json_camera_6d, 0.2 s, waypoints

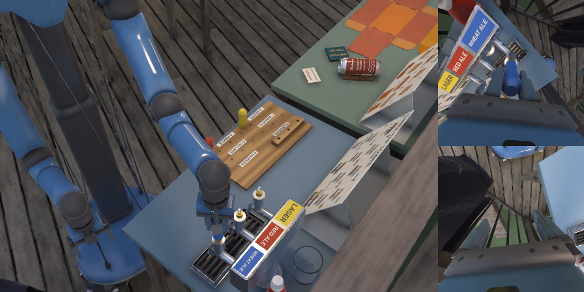R -384 304 1329, 4 65 76, 84 -43 33, 94. L -4 213 1164, 3 65 76, -99 -8 11, 33. Base. Camera 1341, -4 -65 -76
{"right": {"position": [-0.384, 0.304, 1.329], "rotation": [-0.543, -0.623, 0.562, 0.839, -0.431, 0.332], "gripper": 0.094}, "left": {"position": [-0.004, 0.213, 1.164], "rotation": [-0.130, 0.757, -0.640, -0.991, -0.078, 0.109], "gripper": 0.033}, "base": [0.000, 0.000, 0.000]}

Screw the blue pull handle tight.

{"right": {"position": [-0.383, 0.304, 1.329], "rotation": [-0.543, -0.624, 0.562, 0.839, -0.431, 0.332], "gripper": 0.094}, "left": {"position": [-0.004, 0.214, 1.164], "rotation": [-0.601, 0.622, -0.502, -0.799, -0.440, 0.411], "gripper": 0.000}, "base": [0.000, 0.000, 0.000]}
